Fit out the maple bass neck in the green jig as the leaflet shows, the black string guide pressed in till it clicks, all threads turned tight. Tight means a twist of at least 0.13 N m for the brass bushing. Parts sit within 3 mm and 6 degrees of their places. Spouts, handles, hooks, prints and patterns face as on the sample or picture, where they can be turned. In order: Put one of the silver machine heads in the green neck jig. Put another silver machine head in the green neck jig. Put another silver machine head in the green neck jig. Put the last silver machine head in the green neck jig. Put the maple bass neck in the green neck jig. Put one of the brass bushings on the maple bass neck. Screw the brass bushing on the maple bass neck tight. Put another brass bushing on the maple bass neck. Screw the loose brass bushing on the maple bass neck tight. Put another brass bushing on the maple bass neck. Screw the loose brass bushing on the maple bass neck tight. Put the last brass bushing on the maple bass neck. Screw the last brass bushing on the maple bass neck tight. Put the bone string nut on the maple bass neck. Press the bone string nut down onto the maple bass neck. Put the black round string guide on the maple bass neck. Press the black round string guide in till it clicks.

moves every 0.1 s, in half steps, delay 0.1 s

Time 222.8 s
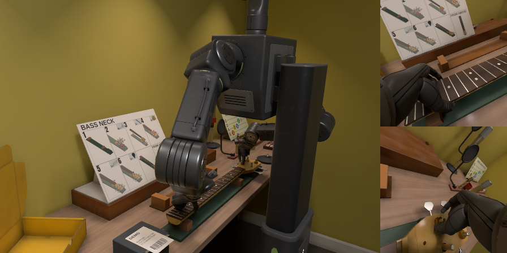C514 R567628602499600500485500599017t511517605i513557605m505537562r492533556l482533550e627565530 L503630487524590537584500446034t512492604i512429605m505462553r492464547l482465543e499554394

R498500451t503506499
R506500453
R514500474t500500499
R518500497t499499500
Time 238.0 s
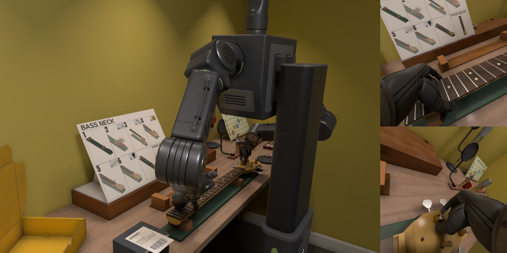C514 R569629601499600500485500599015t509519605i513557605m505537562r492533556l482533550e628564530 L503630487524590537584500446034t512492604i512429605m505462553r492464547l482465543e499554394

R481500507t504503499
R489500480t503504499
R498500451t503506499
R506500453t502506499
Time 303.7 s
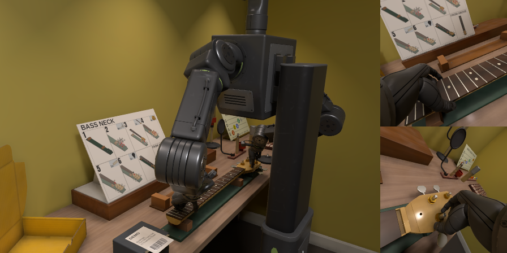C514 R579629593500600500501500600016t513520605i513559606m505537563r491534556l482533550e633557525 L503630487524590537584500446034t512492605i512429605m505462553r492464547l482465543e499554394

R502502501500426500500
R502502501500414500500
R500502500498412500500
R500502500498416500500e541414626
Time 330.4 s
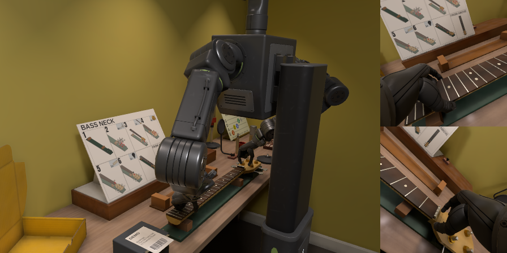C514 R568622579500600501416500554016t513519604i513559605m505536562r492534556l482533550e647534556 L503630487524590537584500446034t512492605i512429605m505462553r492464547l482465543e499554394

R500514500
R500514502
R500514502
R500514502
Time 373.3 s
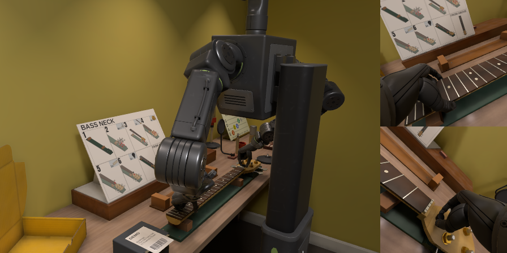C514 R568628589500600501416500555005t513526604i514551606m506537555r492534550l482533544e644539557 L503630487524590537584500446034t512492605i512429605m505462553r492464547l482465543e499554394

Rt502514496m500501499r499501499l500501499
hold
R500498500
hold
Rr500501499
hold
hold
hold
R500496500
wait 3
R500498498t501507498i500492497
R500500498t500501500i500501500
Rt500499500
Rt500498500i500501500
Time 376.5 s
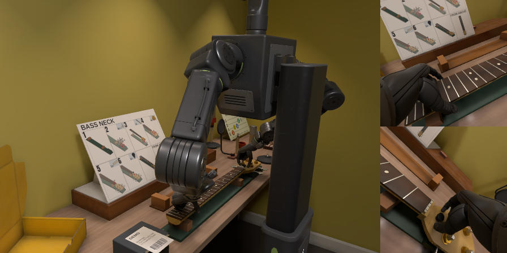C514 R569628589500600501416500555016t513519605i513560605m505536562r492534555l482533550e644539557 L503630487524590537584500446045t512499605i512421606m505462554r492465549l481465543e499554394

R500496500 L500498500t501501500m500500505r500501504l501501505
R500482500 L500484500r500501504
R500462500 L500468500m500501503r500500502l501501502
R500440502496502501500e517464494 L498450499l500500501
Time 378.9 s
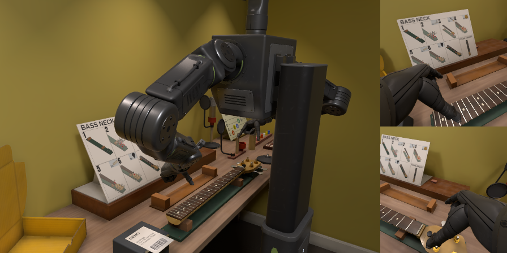C514 R573595595471585455417501555060t513490603i513588604m505536562r492534556l482533550e645542544 L494602484529585544584500446059t513511603i513415605m505463562r492466555l482467550e483531387

hold
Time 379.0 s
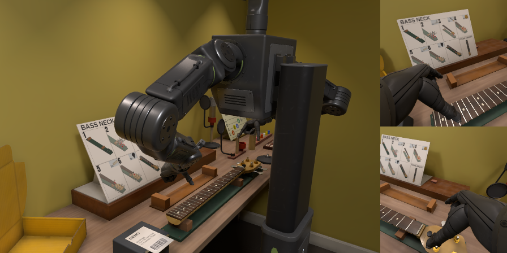C514 R573595595471585455417501555060t513490603i513588604m505536562r492534556l482533550e645542544 L494602484529585544584500446059t513511603i513415605m505463562r492466555l482467550e483531387

hold
hold
hold
hold
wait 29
done
